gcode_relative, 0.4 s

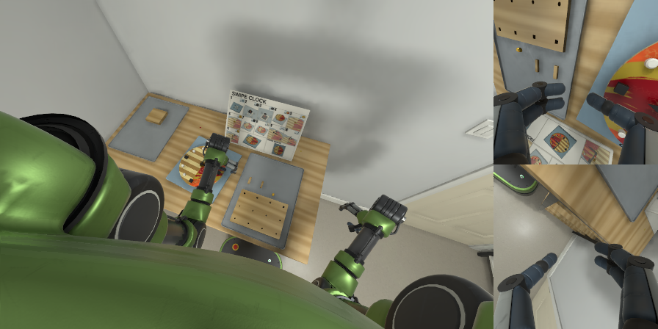R 402 -329 978, 31 28 -91, 67 61 42, 56, tips 0 -37 145, 12 36 147, -12 36 147. L 439 240 956, 4 -39 -92, -9 92 -39, 28, tips 0 23 130, 12 -22 131, -12 -22 131. Base. Camera 92 21 1803, 43 16 -89, 34 -94 0

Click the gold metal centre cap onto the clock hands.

T1 G91 G1 X0.0 Y0.0 Z0.0 A0.0 B0.0 C0.0 S55.8
T2 G91 G1 X-4.3 Y-112.5 Z-0.7 A2.3 B-0.1 C0.0 S27.9
